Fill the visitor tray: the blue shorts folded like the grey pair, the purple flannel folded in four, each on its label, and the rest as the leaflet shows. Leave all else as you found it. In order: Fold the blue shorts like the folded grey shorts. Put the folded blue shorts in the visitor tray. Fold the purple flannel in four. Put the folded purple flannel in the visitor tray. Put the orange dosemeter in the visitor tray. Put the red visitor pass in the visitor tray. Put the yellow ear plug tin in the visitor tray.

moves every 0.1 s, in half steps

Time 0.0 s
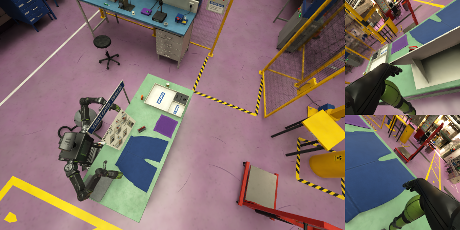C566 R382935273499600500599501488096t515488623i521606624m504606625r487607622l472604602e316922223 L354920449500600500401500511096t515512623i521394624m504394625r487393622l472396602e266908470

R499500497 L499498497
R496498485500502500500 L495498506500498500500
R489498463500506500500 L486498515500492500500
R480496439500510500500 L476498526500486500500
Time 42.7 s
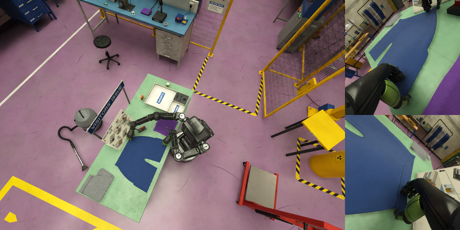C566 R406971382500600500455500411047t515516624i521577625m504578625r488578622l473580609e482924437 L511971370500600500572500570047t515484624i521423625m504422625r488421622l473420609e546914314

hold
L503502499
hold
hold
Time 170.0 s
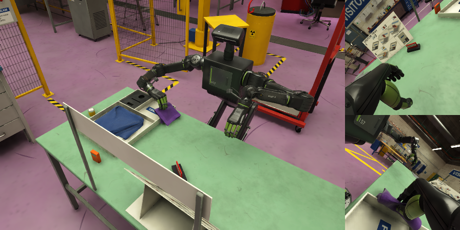C539 R483743579534590471569456443006t514529624i521549625m502549627r487549623l472548609e471726673 L575722494500600500564500577063t515492625i521414626m504414626r488414621l473412609e666690512

R464512533
R467512529
R474510522
R481508517
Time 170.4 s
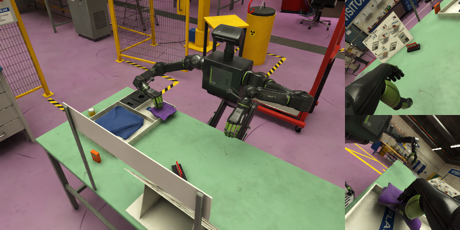C539 R476746585534590471569456443006t514529624i521549625m502549627r487549623l472548609e472725676 L575722494500600500564500577063t515492625i521414626m504414626r488414621l473412609e666690512

hold
hold
R502498500
hold
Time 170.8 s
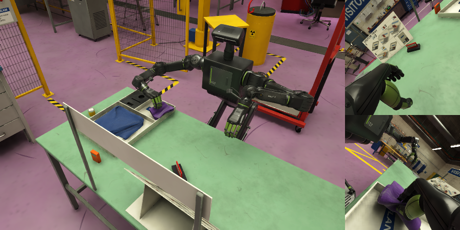C539 R474747586534590472569456443006t514529624i521549625m502549627r487549623l472548609e472725676 L575722494500600500564500577063t515492625i521414626m504414626r488414621l473412609e666690512

hold
hold
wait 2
R493500507502500500500
R486502512504500503500
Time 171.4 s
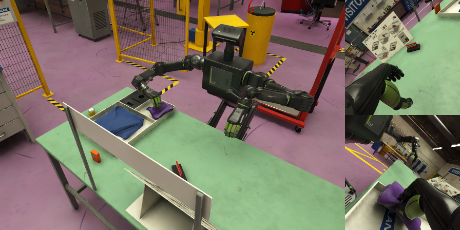C539 R473747587533590473569457442006t514529624i521549625m502549627r487549623l472548609e472725676 L575722494500600500564500577063t515492625i521414626m504414626r488414621l473412609e666690512

R479504517503500505500
R477506521505500507500
R474506522505500507500
R474506522505500507500
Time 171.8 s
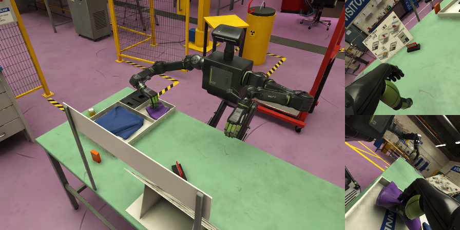C539 R468749592529592476571462441006t514529624i521549625m502549627r487549623l472548609e472724677 L575722494500600500564500577063t515492625i521414626m504414626r488414621l473412609e666690512

R475506520507500507500
R475506520507500509500
R477506521509498509500e496484501
R476504523509500509500
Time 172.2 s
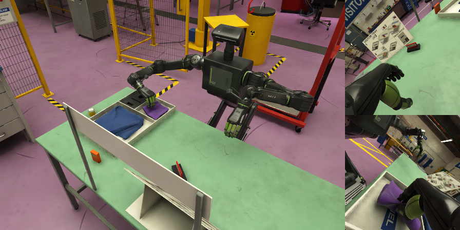C539 R462751596524595481574470439006t514528624i521549625m502549627r487549622l472548609e471722678 L575721494500600500564500577063t515492625i521414626m504414626r488414621l473412609e666689512

R474504522510500512500
R477506521510500514500
R481506515510500514500
R488508510512500514500
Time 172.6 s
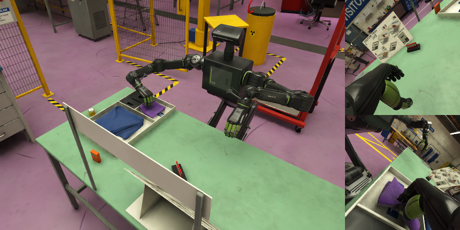C539 R457753600515598488576481437006t514528624i521548625m502549626r487548622l472548609e471719678 L575722494500600500564500577063t515492625i521414626m504414626r488414621l473412609e666689512

R497510504512500514500
R502512500510500512500
R502512500507500509500t505540482
R502512500505500507500
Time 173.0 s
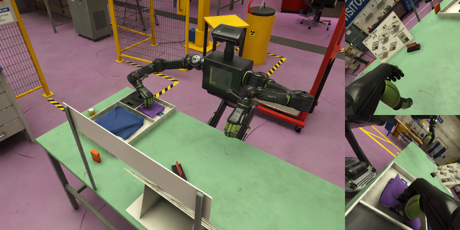C539 R456755601507600494577491437006t514528624i521548625m502549626r487548622l472548609e470719678 L575722494500600500564500577063t515492625i521414626m504414626r488414621l473412609e666689512

R502508500503500505500
R502504498502500502500
hold
hold
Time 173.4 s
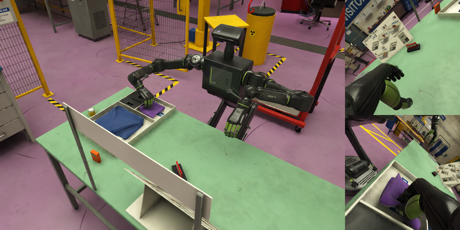C539 R456756601505600496577493437006t514527624i521548625m502548626r487548622l472548609e470719677 L575722494500600500564500577063t515492625i521414626m504414626r488414621l473412609e666689512

R504500499
R507498497
R511498494
R514500490
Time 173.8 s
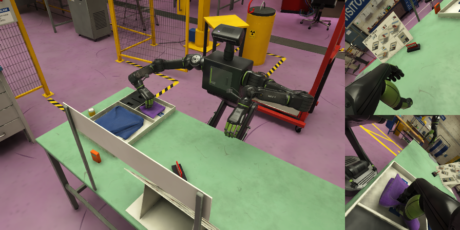C539 R458755600505600496577493437006t514528624i521548625m502548626r487548622l472548609e470719677 L575722494500600500564500577063t515492625i521414626m504414626r488414621l473412609e666689512

R516500490
R515500492
R515500492
R514500490
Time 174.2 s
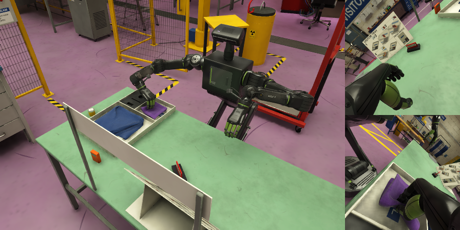C539 R460755598505600496577493437006t514528624i521548625m502548626r487548622l472548609e470719677 L575722494500600500564500577063t515492625i521414626m504414626r488414621l473412609e666689512

R513500492
R511500492
R511500496
R509500495
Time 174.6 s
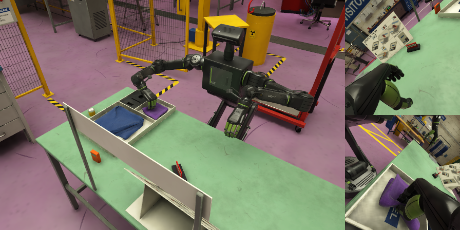C539 R462755596505600496577493437006t514528624i521548625m502548626r487548622l472548609e470720676 L575722494500600500564500577063t515492625i521414626m504414626r488414621l473412609e666689512

hold
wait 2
R504500499500498500500
R509500495500496500500
R514500490500494500500
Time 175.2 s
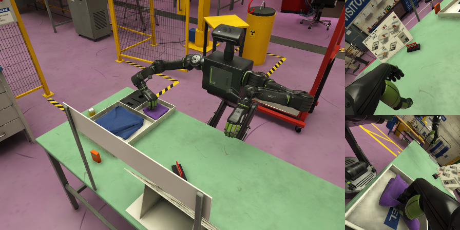C539 R463756595505600496578493438006t514528624i521548625m502548626r487548622l472548609e470721676 L575722494500600500564500577063t515492625i521414626m504414626r488414621l473412609e666689512

R516500488500492500500
R516500488500490500500
R516500488500490500500t505540482
R516500488500492500500
